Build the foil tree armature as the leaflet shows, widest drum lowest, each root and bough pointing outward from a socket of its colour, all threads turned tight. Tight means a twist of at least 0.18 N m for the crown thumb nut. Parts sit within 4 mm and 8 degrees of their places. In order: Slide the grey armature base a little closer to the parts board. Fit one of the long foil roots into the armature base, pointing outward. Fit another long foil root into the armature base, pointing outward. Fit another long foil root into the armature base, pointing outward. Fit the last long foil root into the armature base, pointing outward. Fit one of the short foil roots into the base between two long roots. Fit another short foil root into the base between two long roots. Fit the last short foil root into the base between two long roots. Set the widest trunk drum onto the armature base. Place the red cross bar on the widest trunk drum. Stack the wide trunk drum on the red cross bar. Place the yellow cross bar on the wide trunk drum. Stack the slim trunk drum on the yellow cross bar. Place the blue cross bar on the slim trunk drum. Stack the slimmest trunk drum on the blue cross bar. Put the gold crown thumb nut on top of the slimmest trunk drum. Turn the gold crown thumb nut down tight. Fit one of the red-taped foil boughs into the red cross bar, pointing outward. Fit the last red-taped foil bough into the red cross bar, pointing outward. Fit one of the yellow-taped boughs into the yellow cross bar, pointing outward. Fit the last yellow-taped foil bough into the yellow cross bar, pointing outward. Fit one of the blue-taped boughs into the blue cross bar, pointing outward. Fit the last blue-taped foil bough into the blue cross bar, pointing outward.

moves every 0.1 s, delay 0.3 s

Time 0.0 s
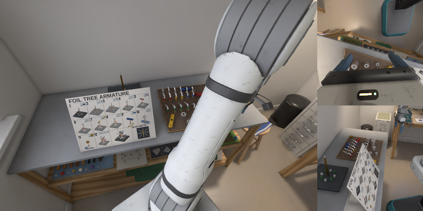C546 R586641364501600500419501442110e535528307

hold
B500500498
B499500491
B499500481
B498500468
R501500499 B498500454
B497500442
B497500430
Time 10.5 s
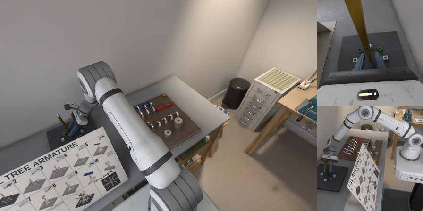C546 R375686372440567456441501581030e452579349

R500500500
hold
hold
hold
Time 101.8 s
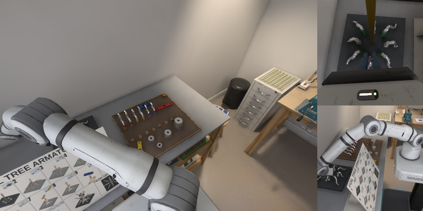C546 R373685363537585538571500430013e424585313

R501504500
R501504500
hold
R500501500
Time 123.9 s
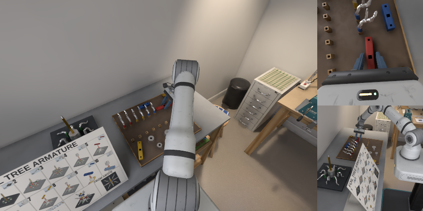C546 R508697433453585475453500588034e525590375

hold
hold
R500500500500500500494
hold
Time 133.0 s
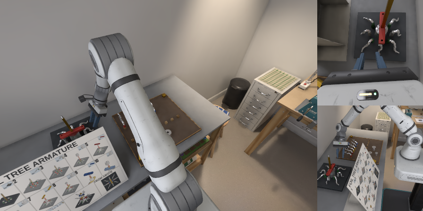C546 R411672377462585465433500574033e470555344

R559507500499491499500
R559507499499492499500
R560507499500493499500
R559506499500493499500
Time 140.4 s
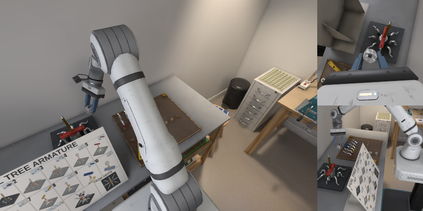C546 R411646380470585456418502558041e474549339

R470496494500504501500
R481503492
R491504494500501500500
hold
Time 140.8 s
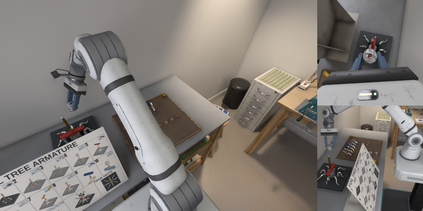C546 R394640379468585458422501562041e467552337

hold
hold
hold
hold
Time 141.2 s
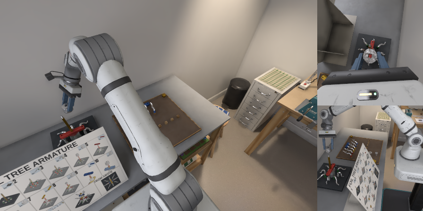C546 R389641377466585459423500564041e464553336

R495500493
R489500486501501501500
R486500482
R488500484
R492501489
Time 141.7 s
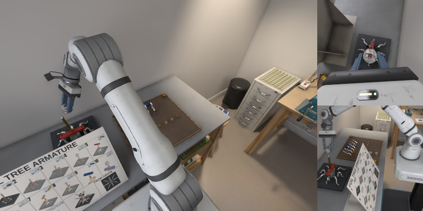C546 R388641375466585459423500564041e464553336

R494502493
R497501496
R498502498
R500503499
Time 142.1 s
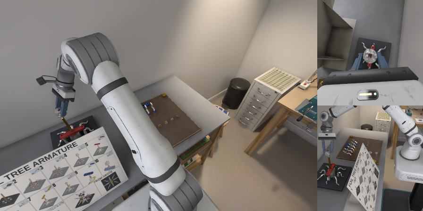C546 R383642370465585460424499565041e462552333

R500505499
R500506500
R500506500
hold
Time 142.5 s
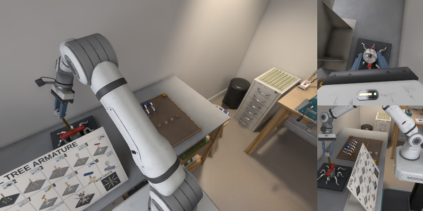C546 R383643369465585460424499564041e461552332

hold
hold
hold
R500504500
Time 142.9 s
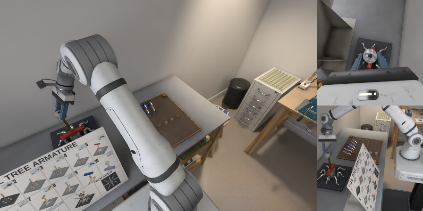C546 R383645369465585460424499565041e461553333

R500508500
R500512500
R500513500
R501521500
R501531500
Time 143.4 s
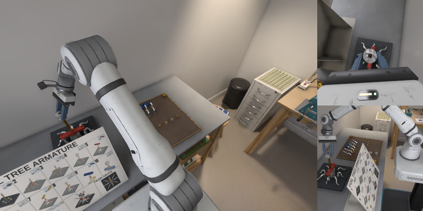C546 R383646369465585460424499564041e460553333

R501542501
R501547501
R501543501
R501535501
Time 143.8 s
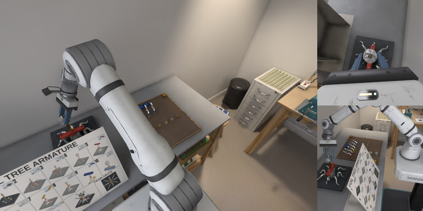C546 R382654369465585460424499565041e459556335

R501523501
R501514501
R501506501
hold
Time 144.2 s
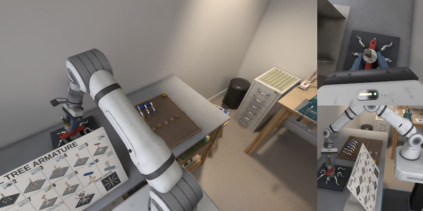C546 R382673369465585460424499564041e454565340

hold
R500500500500500500500
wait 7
R500500500500500500513
hold
hold
hold
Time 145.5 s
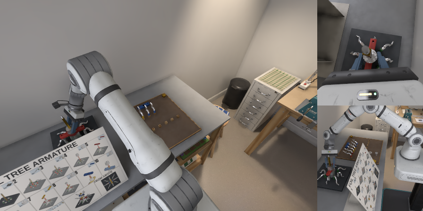C546 R382675369465584460424499565041e453567341

hold
R502494502
R504487504501500500500
R508481507502499500500
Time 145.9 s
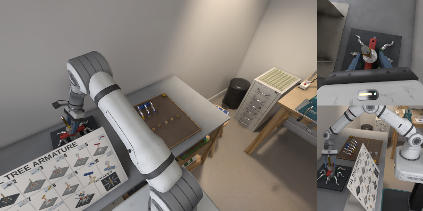C546 R382675369465584460424499565054e453567341

R513481508502497500500
R524485508503493500500
R537492507504490500500
R549499501505488499500
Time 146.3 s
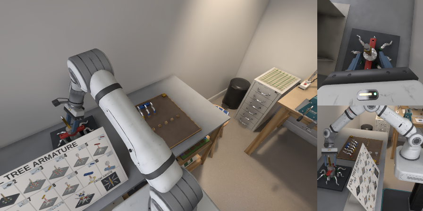C546 R384671370465585461423498564054e455564340

R556505493504487498500
R559510487503486498500
R559512485503485498480
R559513485503485498500
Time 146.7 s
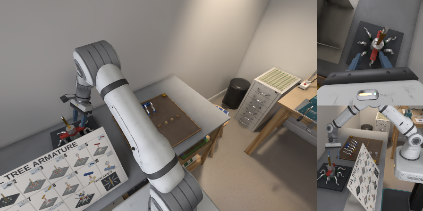C546 R397667373470587461416495554054e462558340

R559513485503485497500
R559514485502485497500
R559514484502485498500
R559515484501485498500
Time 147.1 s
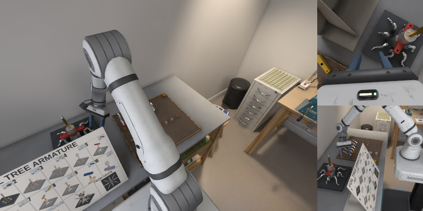C546 R421672368480590460407495537049e470552339

R558515484502485498500
R557516484502484498500
R557517483502483498500
R553518484501483498500
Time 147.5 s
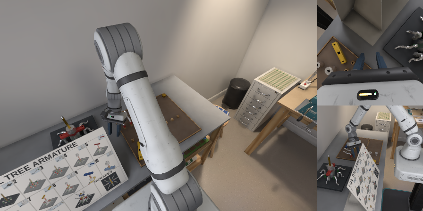C546 R445678362490591460401497517034e477548340

R545518486502484498500
R531517491502487498500
R516517495501491499500
R506513499500495499500
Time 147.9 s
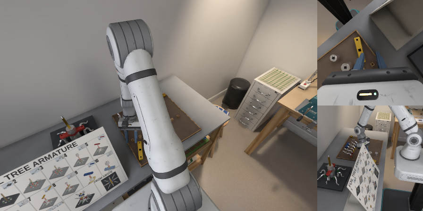C546 R467684356501592461400498494034e484547342

hold
R500501500501499500500
hold
hold
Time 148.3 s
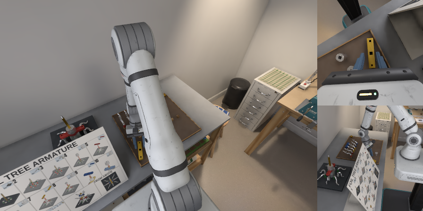C546 R476691353507592463402500480034e484550345

R500500501
R498503502500501500500
R497507502
R497510502500501500500
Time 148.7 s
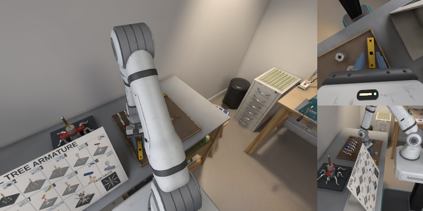C546 R476691353508593464402500480034e484550345

R498511502500501500500
R499510501
R499508500
R500505500
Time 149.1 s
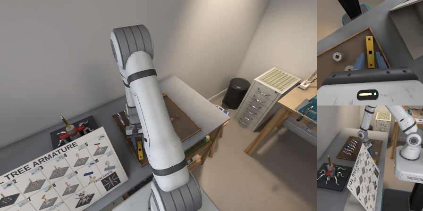C546 R475693354507593463402500480034e483552347

R500503500
hold
hold
R500499500500500500482
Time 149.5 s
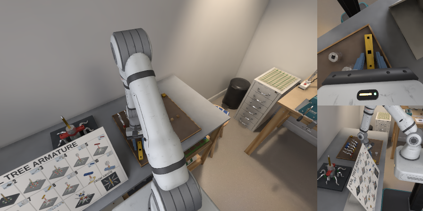C546 R474697354507593463402500481034e482554349

hold
hold
hold
hold
hold
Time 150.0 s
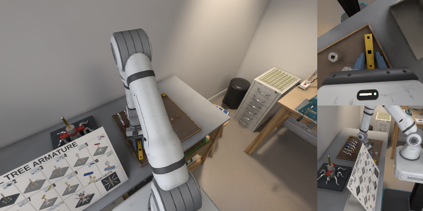C546 R474697354507593463402500481029e482554349

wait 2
R500491500
R498481500500499500500
R488472503499497500500
R476469506499495499500
R463468512499494499500
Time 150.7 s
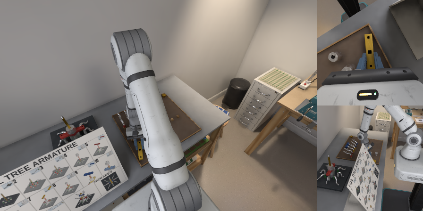C546 R474697354507593463402500481021e482554349

R455469513499494500500
R450470515499494500500
R449471515499494500500
R448472516499494500500
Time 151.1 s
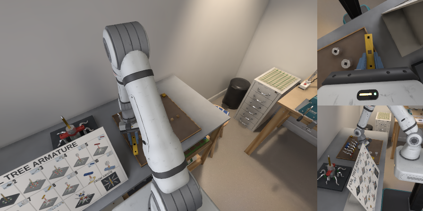C546 R466685357510592463403501476021e480547341

R448473515499494501500
R448473515500494501500
R448473515500494501500
R448472515500494501500
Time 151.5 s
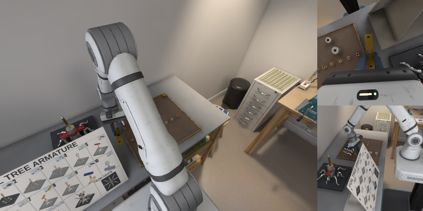C546 R446672363514592463406501467021e473547336

R447473515500495501500
R447473515500495501500
R448473515501494500500
R448473514501494501500
